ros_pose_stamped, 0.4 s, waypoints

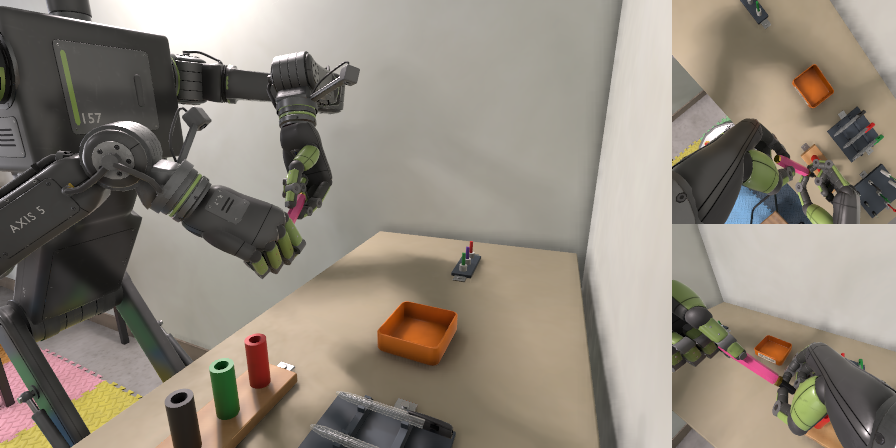R 480 -54 904, -8 55 -83, 99 14 -1, 0, tips 18 34 106, 19 53 108, 6 43 68, -10 40 60, -21 40 55. L 469 12 962, 11 -81 -57, -18 -58 79, 1, tips 15 -35 124, 16 -58 125, 7 -45 63, -10 -43 56, -22 -42 51. Base. Camera 786 -435 1087, -47 84 -27, 88 48 -4
right_pose: {position: {x: 0.4797, y: -0.0536, z: 0.9042}, orientation: {x: -0.628, y: -0.721, z: -0.188, w: 0.222}}
right_gripper: {position: 0.0000}
right_thumb: {thumb_x: 0.0178, thumb_y: 0.0339, thumb_z: 0.1058}
right_index: {index_x: 0.0190, index_y: 0.0530, index_z: 0.1079}
right_middle: {middle_x: 0.0062, middle_y: 0.0433, middle_z: 0.0678}
right_ring: {ring_x: -0.0096, ring_y: 0.0403, ring_z: 0.0605}
right_little: {little_x: -0.0210, little_y: 0.0399, little_z: 0.0549}
left_pose: {position: {x: 0.4689, y: 0.0124, z: 0.9624}, orientation: {x: 0.884, y: -0.056, z: 0.088, w: 0.455}}
left_gripper: {position: 0.0013}
left_thumb: {thumb_x: 0.0147, thumb_y: -0.0350, thumb_z: 0.1238}
left_index: {index_x: 0.0159, index_y: -0.0576, index_z: 0.1249}
left_middle: {middle_x: 0.0067, middle_y: -0.0450, middle_z: 0.0632}
left_ring: {ring_x: -0.0103, ring_y: -0.0432, ring_z: 0.0560}
left_little: {little_x: -0.0221, little_y: -0.0420, little_z: 0.0506}
base: {forward: 0.0000, left: 0.0000, turn_left: 0.000}

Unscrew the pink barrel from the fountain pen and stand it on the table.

right_pose: {position: {x: 0.4798, y: -0.0540, z: 0.9044}, orientation: {x: -0.628, y: -0.721, z: -0.189, w: 0.222}}
right_thumb: {thumb_x: 0.0189, thumb_y: 0.0454, thumb_z: 0.0987}
right_index: {index_x: 0.0231, index_y: 0.0349, index_z: 0.0949}
right_middle: {middle_x: 0.0062, middle_y: 0.0439, middle_z: 0.0639}
right_ring: {ring_x: -0.0096, ring_y: 0.0408, ring_z: 0.0579}
right_little: {little_x: -0.0212, little_y: 0.0410, little_z: 0.0518}
left_pose: {position: {x: 0.4671, y: 0.0128, z: 0.9633}, orientation: {x: 0.825, y: 0.325, z: -0.120, w: 0.446}}
left_gripper: {position: 0.0000}
left_thumb: {thumb_x: 0.0187, thumb_y: -0.0580, thumb_z: 0.1148}
left_index: {index_x: 0.0209, index_y: -0.0342, index_z: 0.1141}
left_ring: {ring_x: -0.0106, ring_y: -0.0426, ring_z: 0.0558}
left_little: {little_x: -0.0217, little_y: -0.0420, little_z: 0.0505}
